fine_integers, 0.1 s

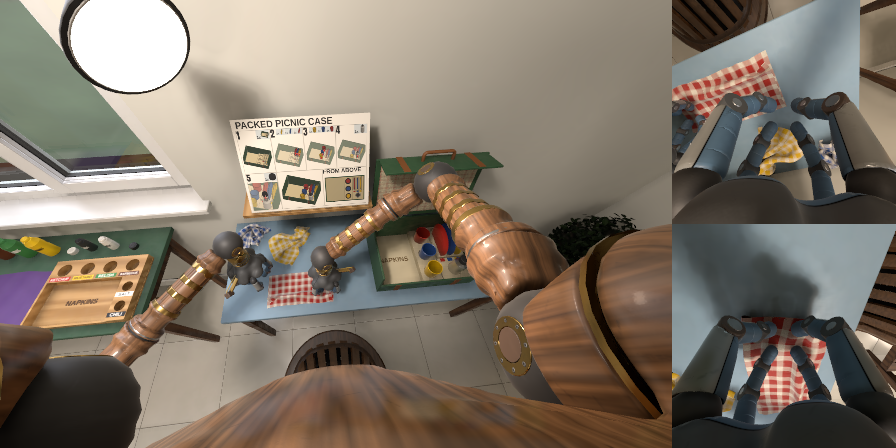R 418 -4 24, 0 0 -100, -69 72 0, 36, tips 0 -28 179, 28 0 179, 0 28 179, -27 0 179. L 443 265 139, 0 0 -100, -40 91 0, 36, tips 0 28 179, 28 0 179, 0 -28 179, -28 0 179. Base. Camera 105 -7 1005, 53 -7 -84, -13 -99 0
41823,-411,2384,11719,-29123,39,3647,0,-2797,17877,2790,-32,17863,-32,2810,17871,-2733,16,17903,44276,26471,13893,-6486,30737,-5,3581,0,2751,17899,2790,10,17898,-11,-2789,17913,-2785,-18,17880,0,0,0

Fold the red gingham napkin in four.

41791,-387,2178,11768,-29135,62,3678,0,-2822,17874,2802,-32,17860,-32,2823,17868,-2696,16,17901,44256,26459,13882,-6485,30737,-3,3595,0,2756,17896,2718,9,17892,-9,-2717,17908,-2713,-20,17875,1,17,1
